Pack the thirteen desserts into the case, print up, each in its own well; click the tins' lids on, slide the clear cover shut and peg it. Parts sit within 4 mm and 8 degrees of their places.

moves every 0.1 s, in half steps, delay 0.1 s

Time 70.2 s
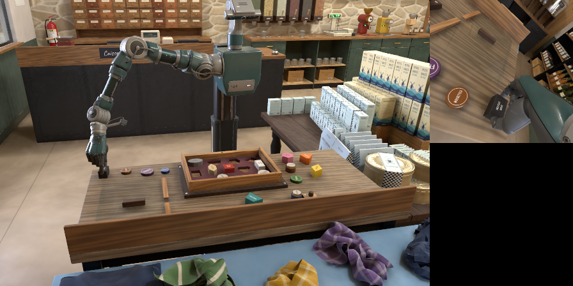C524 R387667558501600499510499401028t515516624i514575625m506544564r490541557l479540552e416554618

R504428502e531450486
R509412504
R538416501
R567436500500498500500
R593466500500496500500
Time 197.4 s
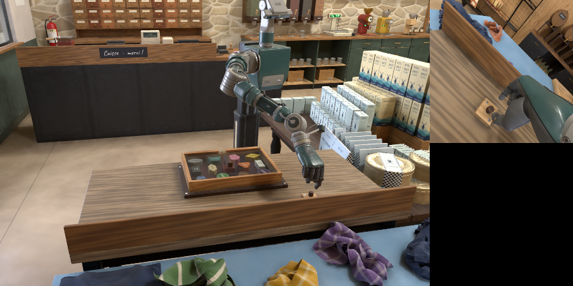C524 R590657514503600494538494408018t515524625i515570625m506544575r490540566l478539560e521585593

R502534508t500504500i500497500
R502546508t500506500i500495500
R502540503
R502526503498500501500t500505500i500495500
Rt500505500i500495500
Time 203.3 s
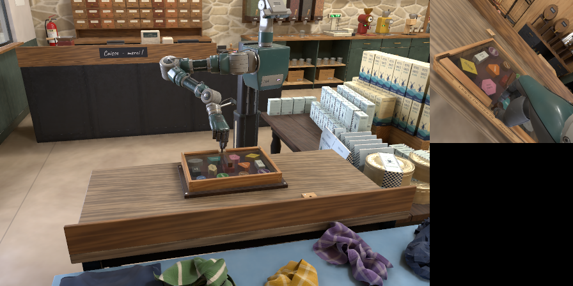C524 R510655593500600494538494408003t515534624i516560625m507545562r490543556l478542551e445587676

R504510502498500501500
R502516503
R502516503
R503510501
hold
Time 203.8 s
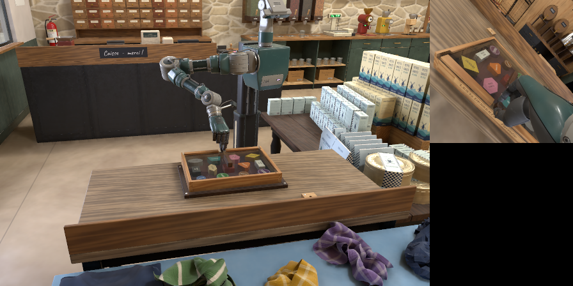C524 R510658593499600493538494408003t515534624i516560625m507545562r490543556l478542551e445588676

hold
Rt503516495
R501500502t502512496i501487495
R501502502t501504499i501496499
R503506501t499500500i500501500
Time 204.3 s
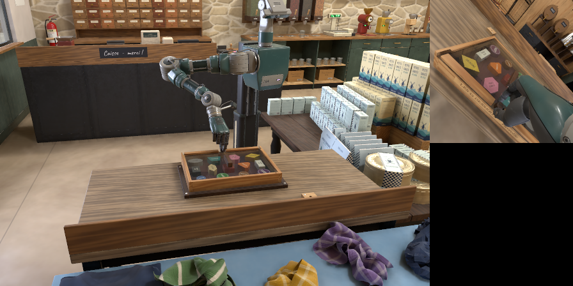C524 R510659593499600493538494408004t516534624i515560625m507545562r490543556l478542551e445588675

Rt499499500e499508503
Rt500498500i500502500
R501500502t500498500i500502500
R501496502t500495500i500505500m500500502r500499501l500499501
R501480502r500499502
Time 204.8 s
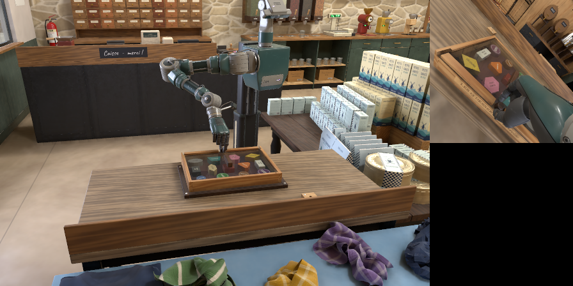C524 R510659593499600493538494408008t515531624i516564626m507545562r490543556l478542551e446589676

R503460501i499502500m500498507r500498506l501498505
R503430501m500498508r500499504l501499504
R503406501t500498500i499502500m500499508r500497504l501499506e499488522
R503394501t500492500i500507500r500499505e497492523
R504396500t500487500i500513500l500499504e499496510
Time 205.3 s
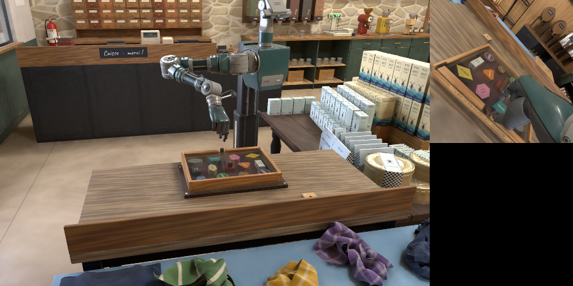C524 R510643593499600493538494408014t515527624i515568626m507543572r490540562l479540557e445586679

R503416501t500484500i500515500m500500502l500500502e499498505
R503442501l500500501
R503470501r500500501
hold
hold
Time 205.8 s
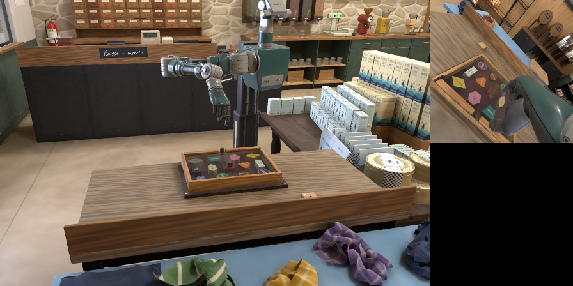C524 R510627593499600493538494408038t515510624i515584626m507543574r490540566l478539560e445585680

hold
hold
hold
hold
hold
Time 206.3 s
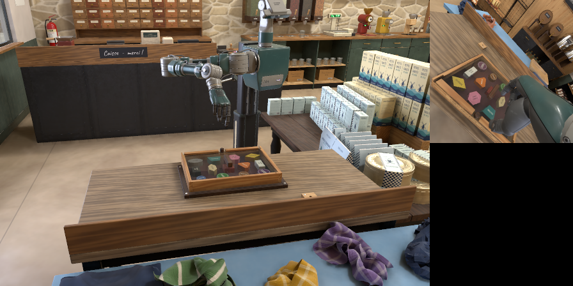C524 R510627593499600493538494408039t515510624i515584626m507543574r490540566l478539560e445585680

hold
hold
hold
hold
hold
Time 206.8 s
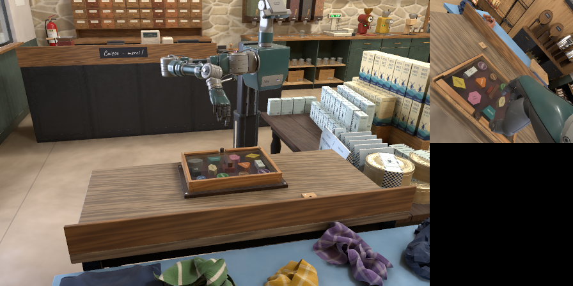C524 R510627593499600493538494408039t515510624i515584626m507543574r490540566l478539560e445585680

done
